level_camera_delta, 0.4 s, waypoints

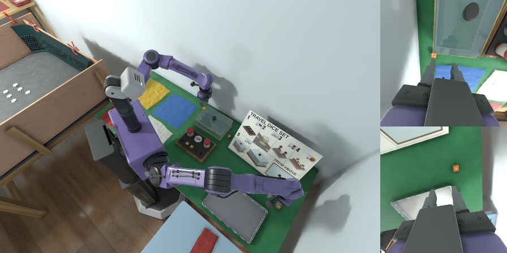R 378 1018 203, 0 100 0, 68 0 -74, 40. L 52 1010 833, -1 100 -1, -67 -1 -74, 40. Base. Camera 1146, -4 84 54, 100 4 0

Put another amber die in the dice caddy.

R552571483500501500500 L496564544507496494500 B500500500
